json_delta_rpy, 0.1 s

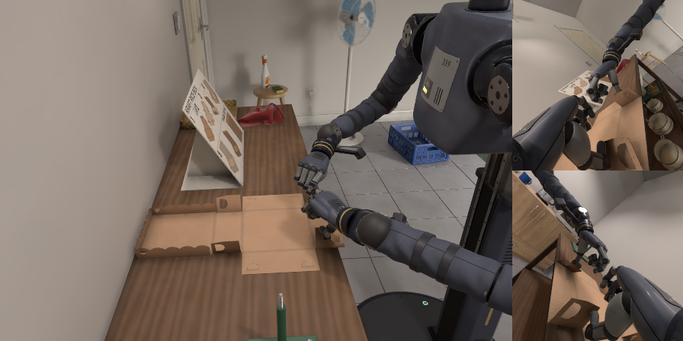R 389 -34 48, 36 48 -80, 21 79 57, 28, tips 16 18 106, 16 78 108, 6 43 74, -10 41 66, -22 39 60. L 385 57 49, 40 -45 -80, -28 77 -57, 29, tips 16 -17 107, 16 -78 108, 6 -43 75, -10 -40 66, -21 -39 60. Base. Camera 498 826 636, 3 -87 -50, -100 -1 -5

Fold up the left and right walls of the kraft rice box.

{"right": {"position": {"x": 3.0, "y": 2.9, "z": -2.3}, "rotation": {"roll": 1.8, "pitch": 1.3, "yaw": -6.2}, "grip": 0.30}, "left": {"position": {"x": 2.9, "y": -2.5, "z": -2.8}, "rotation": {"roll": -1.6, "pitch": 1.4, "yaw": 6.4}}}
